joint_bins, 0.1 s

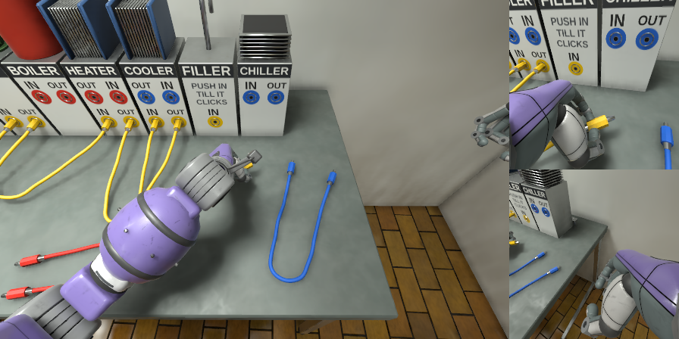R joints 102 90 -83 94 117 -65 -1, 418 -402 191, -26 41 -87, 96 17 -21, 16, tips 17 25 106, 17 69 108, 6 43 74, -10 40 66. L joints 40 19 -41 112 -2 -76 86, 506 25 34, 24 -46 -85, -88 -47 0, 2, tips 18 -34 106, 18 -58 108, 6 -44 63, -10 -43 56. Torso joints 470. Base. Head 0 52. Camera 143 0 501, 62 0 -79, 0 -100 0

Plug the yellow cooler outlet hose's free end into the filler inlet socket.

128 128 128 128 128 128 128 41 128 128 128 128 128 128 128 128 128 128 128 128 133 122 128 126 118 110 137 0 128 128 128 128 128 128 128 128 128 128 128 128 128 128 128 128 128 128
